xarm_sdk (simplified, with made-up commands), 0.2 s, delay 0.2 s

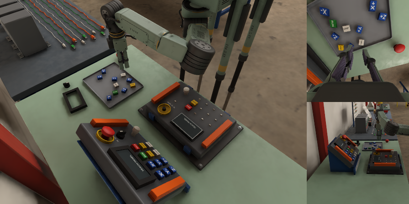R 579 -118 100, -1 0 -100, -37 -93 0, 27. Base. Camera 962 545 716, -41 -49 -77, -74 67 -3
arm.set_servo_cartesian([579.4, -118.4, 100.1, -180.0, 0.3, -22.0])
arm.set_gripper_position(188)
base.move(0.0, 0.0, 0.0)

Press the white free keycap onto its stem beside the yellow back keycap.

arm.set_servo_cartesian([582.3, -133.5, 57.0, -180.0, -0.1, -26.6])
